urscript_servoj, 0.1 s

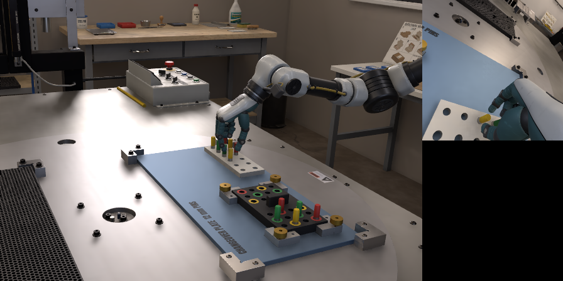R joints 25 47 74 31 -68 19, 507 -608 62, 0 0 -100, 86 -51 0, 10, tips 15 29 125, 16 65 126, 6 44 74, -10 40 66, -21 39 59. Torso joints 406. Base. Camera 1425 316 533, -64 -70 -33, -75 67 4
servoj([0.4441, 0.8195, 1.2899, 0.5423, -1.1909, 0.3376])
rq_move(228)
set_thumb([0.015, 0.029, 0.125])
set_index([0.016, 0.065, 0.126])
set_middle([0.006, 0.044, 0.074])
set_ring([-0.010, 0.040, 0.066])
set_little([-0.021, 0.039, 0.059])
set_torso([0.406])
set_base([0.000, 0.000, 0.0000])

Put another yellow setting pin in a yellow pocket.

servoj([0.4357, 0.8083, 1.2786, 0.5319, -1.1707, 0.3372])
rq_move(229)
set_index([0.015, 0.065, 0.126])
set_ring([-0.010, 0.040, 0.065])
set_base([0.000, 0.000, 0.0001])
